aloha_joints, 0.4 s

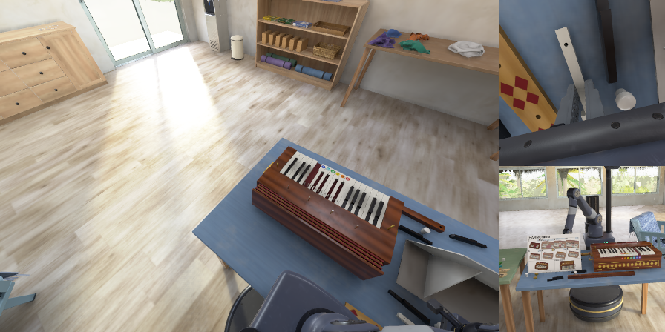R joints 50 50 109 0 21 44, 287 -270 19, 0 0 -100, 100 -7 0, 12. Torso joints 495. Base. Camera 1 199 775, 50 38 -78, 61 -79 0
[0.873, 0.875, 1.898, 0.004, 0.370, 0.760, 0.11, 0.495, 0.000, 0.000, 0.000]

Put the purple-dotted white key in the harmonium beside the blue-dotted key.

[0.873, 0.797, 1.911, 0.003, 0.436, 0.761, 0.00, 0.495, 0.000, 0.000, 0.000]
